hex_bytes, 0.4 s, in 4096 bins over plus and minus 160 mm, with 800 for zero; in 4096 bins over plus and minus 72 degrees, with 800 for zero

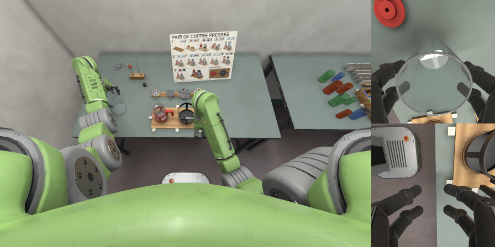R 69 689 274, 0 100 0, 1 0 100, 32, tips 18 -24 146, 18 24 147, -18 24 147, -18 -24 146. L -438 724 479, -1 100 0, 27 0 96, 81, tips 19 50 147, 18 -47 147, -18 -46 146, -18 48 147. Base. Head 0 66. Camera 849, 0 91 40, 100 0 0

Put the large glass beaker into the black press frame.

800800800800800800BF18008008008008008008008008008008008007EB80A7598008008007AF800800800800800800800800800800800800800800800800800
